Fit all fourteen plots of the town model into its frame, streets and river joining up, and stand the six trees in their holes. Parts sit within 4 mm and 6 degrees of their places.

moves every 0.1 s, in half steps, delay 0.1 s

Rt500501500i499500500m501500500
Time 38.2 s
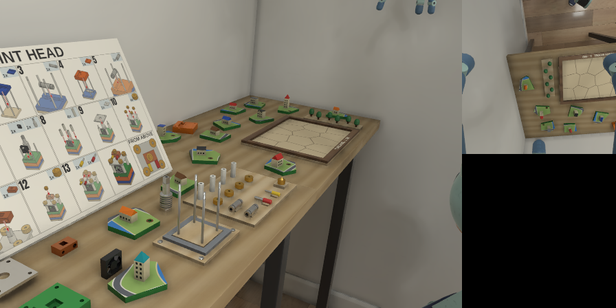C521 R624504561500600500409500459142t500418647i571541647m429541647e649430478

R505510493500502500500t500512500i490494500m510494500
R512524480500506500500
R521544465500512500500t500510499i491495499m509495499
R529562450500520500500t500507499i491495499m509495499
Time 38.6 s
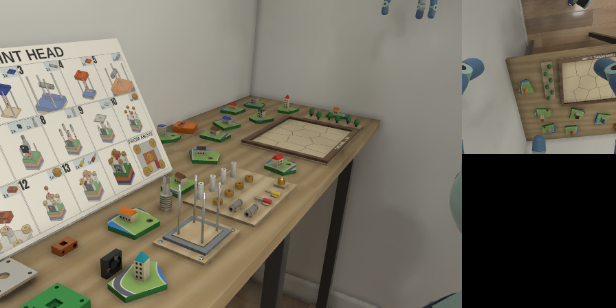C521 R625508558500600500408500462125t500429647i561535647m439535647e650429477

R536572442500526500500t500506500i490495500m510495500
R539578437500532500500t500506500i490494500m510494500
R541582433500536500500t500506500i495497500m505497500
R541580436499534498500t500507500i496498500m504498500
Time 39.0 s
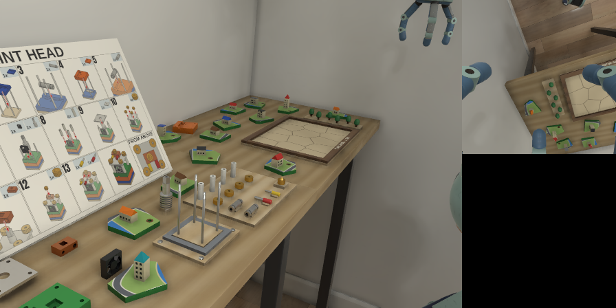C521 R634527543500600501401500486102t500438646i550529647m450529647e653428466

R539580437497532500500t500501500
R536574442500528500500t500505501i487492500m513492500
R530562452500520500500t500503500i499499500m501499500
R521542465499510498500t500505500i496497500m504497500
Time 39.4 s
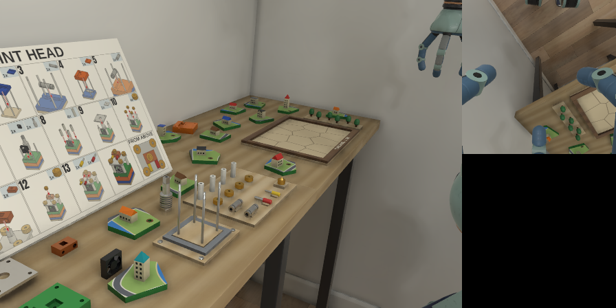C521 R642543530499600500400499507087t500443647i542525647m457525647e653428462

R510522481499506498500t500501500i505503500m495503500
Ri504502500
R500502500
R500500500m498501500
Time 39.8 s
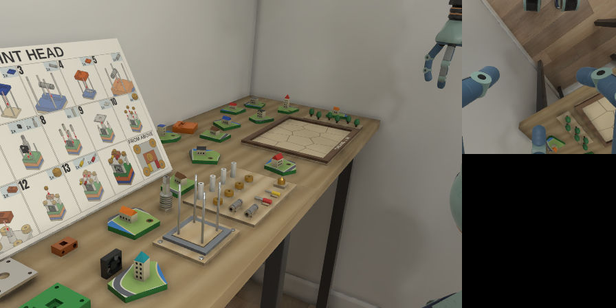C521 R643546528500600500400500509093t500444647i547527647m453527647e653428462

hold
B501501504
B505502513
B509505526
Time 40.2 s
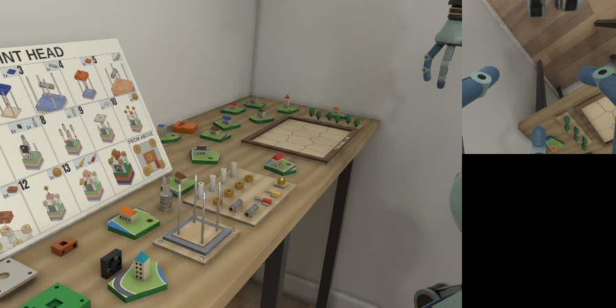C521 R643546528500600500400500508094t500444647i548527647m453527647e653428462

B513508540
B517510551
B521511560
B523513566
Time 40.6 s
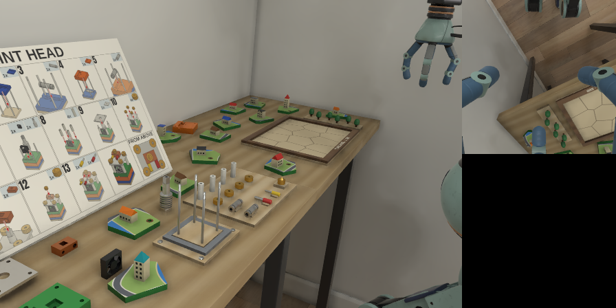C521 R626546530500600500400500493094t500444647i548527647m452527647e646428467

B524514572
B524515573
B524515574
B523514571
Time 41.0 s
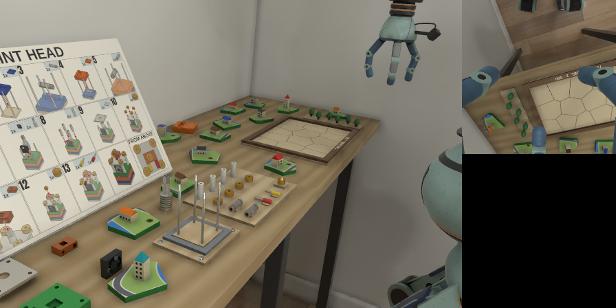C521 R601546529500600500404500471094t500444647i548527647m452527647e635428472

B522513565
B519511557
B516509549
B512507538
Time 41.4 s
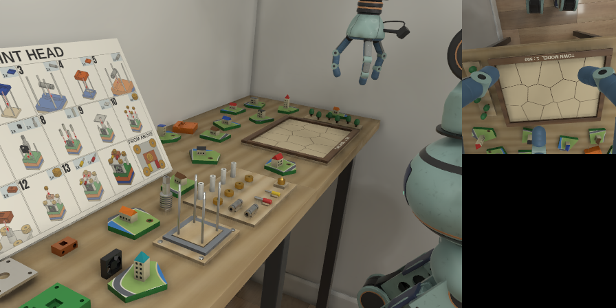C521 R582546524500600500411500454094t500444647i548527647m452527647e625428474

B509505526
B504502512
hold
hold
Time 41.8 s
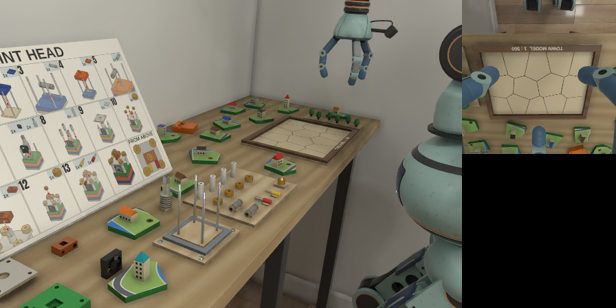C521 R577546522500600500414500449094t500444647i548527647m452527647e623428474

hold
hold
R483504488500502500500t500502500i498499500m502499500
R464508472500504500500t500512500i490494500m510494500
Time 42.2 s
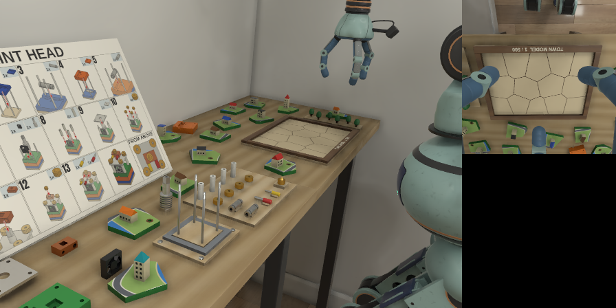C521 R576547521500600500413500450094t500445647i548527647m453527647e623428474

R442512454500510500500
R426516441500514500500t500511500i490494500m510494500
R416518432500516500500t500512500i489494500m511494500
R408520428498520501500t500512500i489494500m511494500
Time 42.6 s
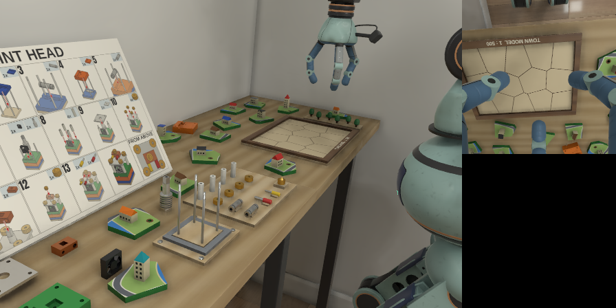C521 R560550509501600501409501459066t500459647i536520647m464520647e617428479

R408520428498522501500t500513500i489494500m511494500
R407520424498524501500t500512500i489494500m511494500
R408520425498526501500t500505498i494497498m506497498
R406520427498528501500t500514495i483490493m517490493
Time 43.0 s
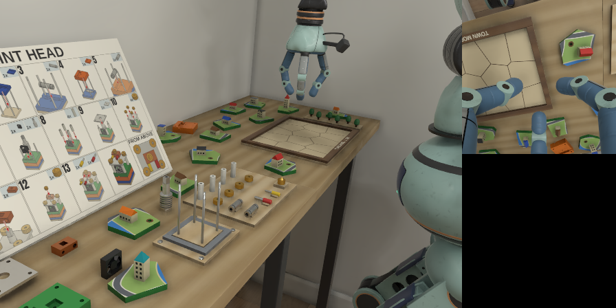C521 R540554493501600501403501476038t500474647i523514647m477514647e601432482

R408520428498526501500t500505498i495497498m505497498
R408520428500526503500t500512497i487493495m513492495
R408520428500528503500t500495502i505503503m495503503
R409520427498528501500t500495503
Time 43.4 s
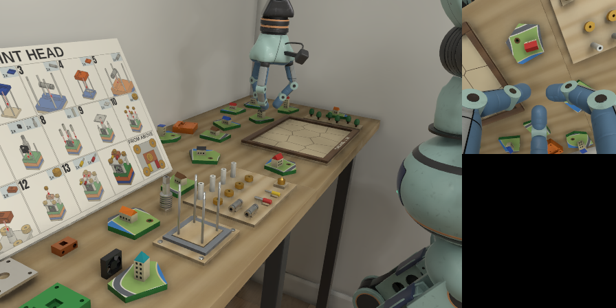C521 R519559477501600501400501496015t500483644i513508643m487507643e584439479

R408520428498526501500t500493503i508504504
R408520428498524501500m496502502
R408520428500522503500
R408520428500520503500
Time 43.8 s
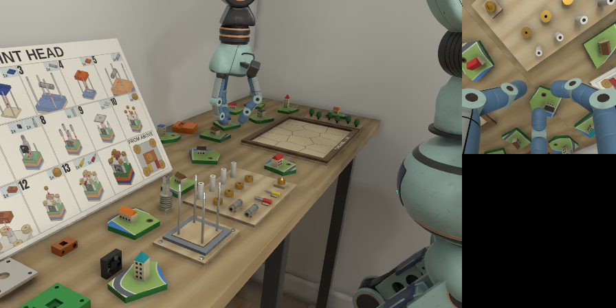C521 R499563461501600501401501514031t500476647i520512646m480512646e568449472

R410520431498518501500
R422518440498514501500
R439514454500510503500
R460508470500506503500
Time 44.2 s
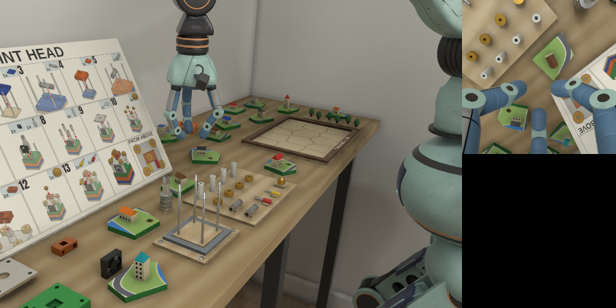C521 R482567448501600501403501525031t500476647i521512646m479512647e556462465

R480504485
hold
hold
hold
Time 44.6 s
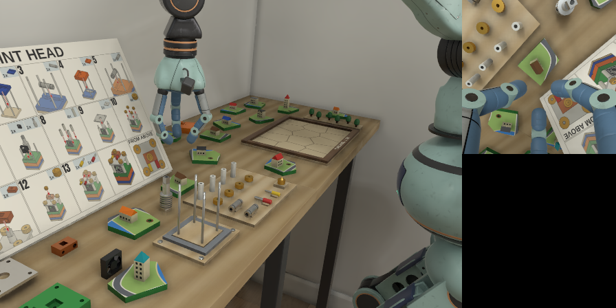C521 R479567446500600500403500526031t500476647i521512646m479512647e554464464

R500516500497512500500
R502534499493528498500
R504550499492548496500
R506556498491560495500
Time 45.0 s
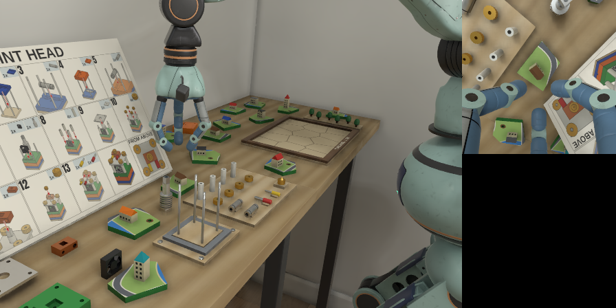C521 R480572445501600497409502540031t500476647i521512646m479512647e553466464

R506560498489554493500
R504556499491542495500
R502546499496522498500
R500534500500508500500
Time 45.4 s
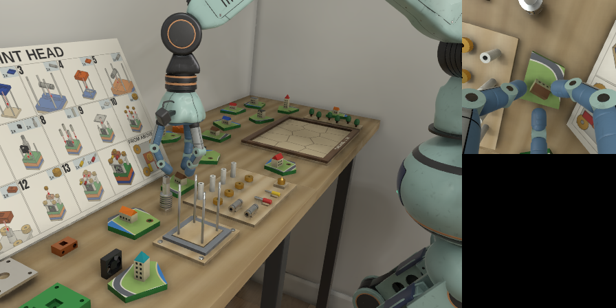C521 R481586445503599490430509571031t500476647i521512646m479512647e548473465

R500520500
hold
hold
hold
Rt500505500i496498500m505497500
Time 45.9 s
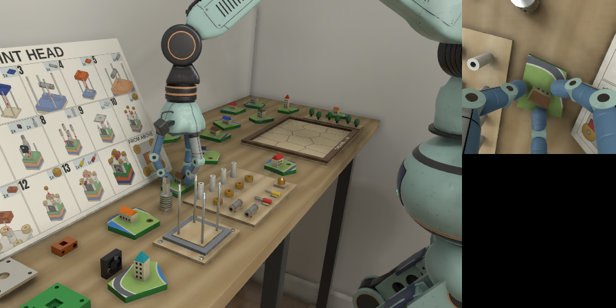C521 R481588445503599490430509571031t500476647i521512646m479512647e548474465

hold
Rt500505500i496498500
Rt500505500i496498500m505497500
Rt500505500i496498500m505497500
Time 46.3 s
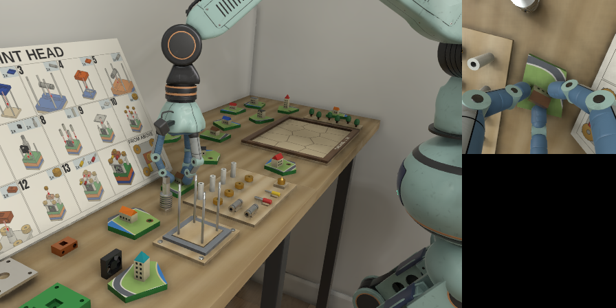C521 R481588445503599490430509571022t500481647i517510647m484509647e548474465

Rt500505500i496498500m505497500
Rt500501500i499500500m501499500
Rt500503498i495497497m505497497
Rt500507496i491495495m510495494
Rt500508496i490494495m511495494
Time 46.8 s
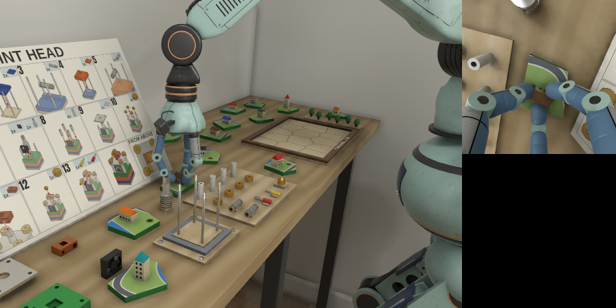C521 R481588445503599490430509571015t500485647i514508647m487507647e548474465

R500496500t500507497
R500476500
R501452502500498500500i491496495
R507426512500492500500
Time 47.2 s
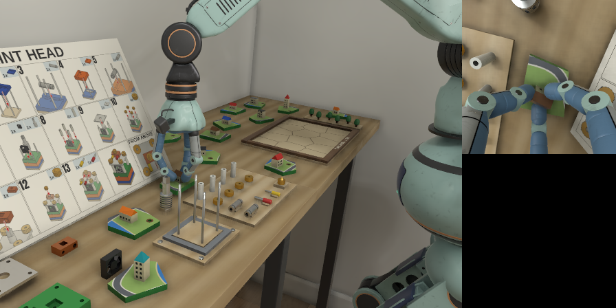C521 R481586445503599490430509571013t500486646i514507646m488507646e548473465

R517412530500486500500
R536434563500480500500
R555468592501472502500
R562490604503468500500
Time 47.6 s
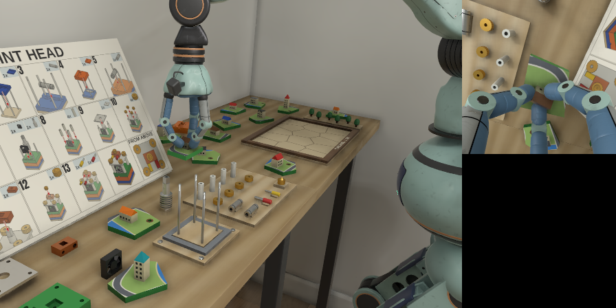C521 R487570455503599490422508561013t500486646i514507646m488507646e559458473

R562498604503466500500
R563500606503462500500
R562500601502462499500i490497496
R561500603502460499500
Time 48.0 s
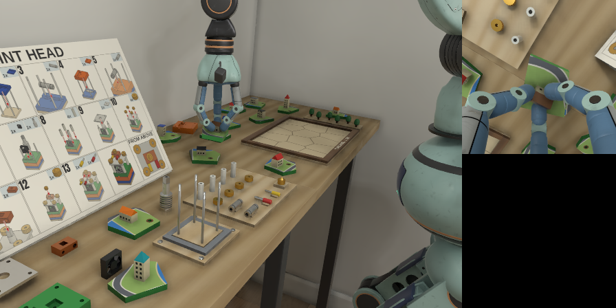C521 R501569478504600493408506538013t500486646i514507646m488507646e567451482

R561500603503458500500
R558500600503458500500
R560500601502456499500
R558500600502456499500
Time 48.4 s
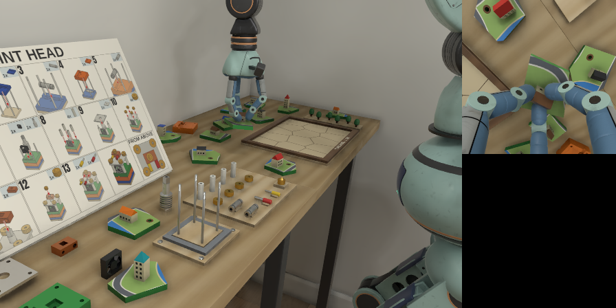C521 R515569501505600495400506507013t500486646i514508646m488507646e574447491

R558502600502456499500
R561500603502456499500
R561500603502458499500
R561500603503458497500
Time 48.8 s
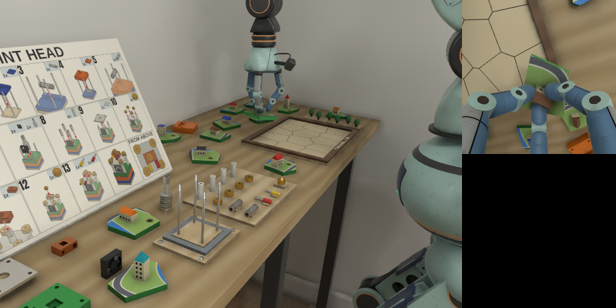C521 R528569523507600497404506474013t500486646i514508646m488507646e580445498

R561500603502460496500
R561500603500462497500
R560502606502464499500
R562504607502466499500
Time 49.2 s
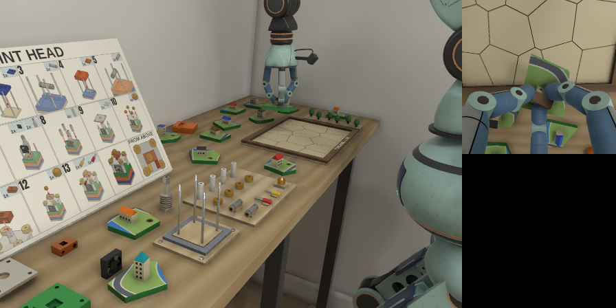C521 R542569545509600500415507447013t500486646i514508646m488507646e585446507

R560510606500470497500
R548536584502476496500
R532562554503484497500t500505498i490498496
R514564527502492499500
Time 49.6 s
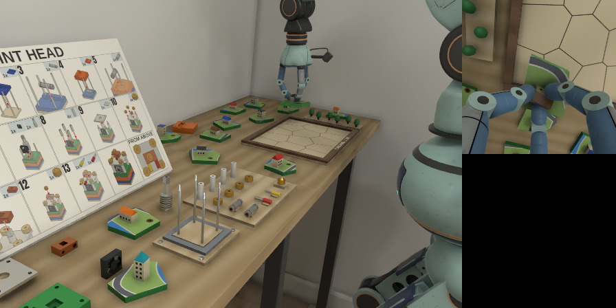C521 R554573564510600501427508432013t500486646i514508646m488507646e586449515

R503548510
R498526501
R499508498
hold
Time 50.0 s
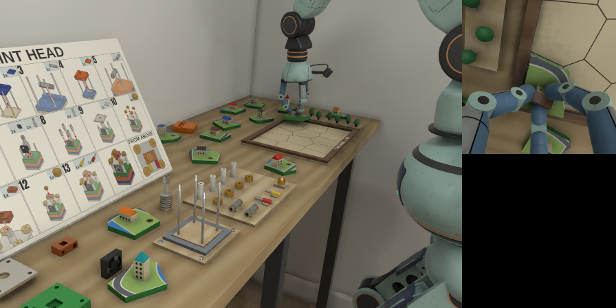C521 R556583568510599502430509430013t500487646i514508646m487507647e583455521

hold
R500500500501498502500
R501500502503496503500
R503500503502496506500
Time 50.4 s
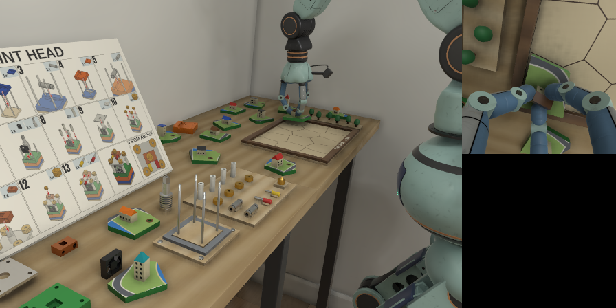C521 R556583567510599503430509429013t500487646i514508646m487507647e583454521

R503500503
R503502503
R501504502500498500500
R500506500
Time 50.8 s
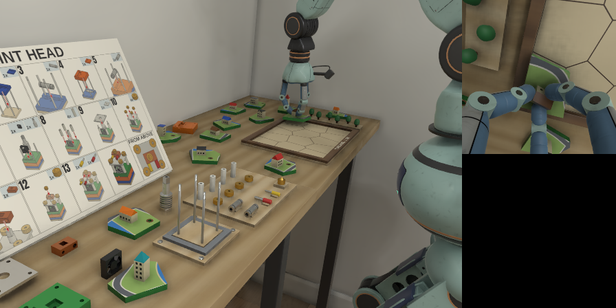C521 R556584568507600504431508428013t500487646i514508646m487507647e584454521

R500508500
R500510500
R498510501
R498508504
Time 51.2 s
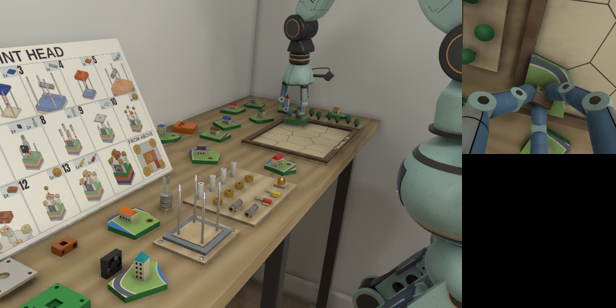C521 R556586568507600504432508427013t500487646i514508646m487507647e583455522

R500506503m511495494
R500504500
hold
hold
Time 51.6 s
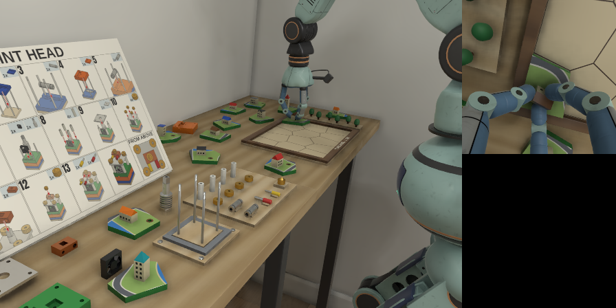C521 R556587568507600504432508427013t500487646i514508646m487507646e583456522

Rt500503498i492498497m508497496
Rt500501500i497499499m503499499
Rt500499500i501501500m499500500
Rt500497500i503502500m497501500
Rt500495500i504503500m496503500
Rt500491500i507504500m493505500
Ri505502500
